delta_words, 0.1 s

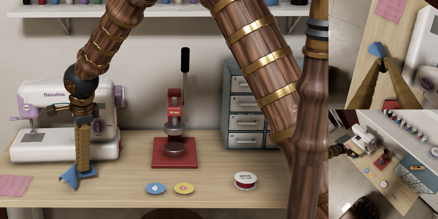R -266 688 1202, -12 96 27, -39 -29 87, 3. Camera 771, 0 39 92, 100 1 0

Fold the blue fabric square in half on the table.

R left 2 down 6 away 1 tipnear 5 tipright 2 open 3
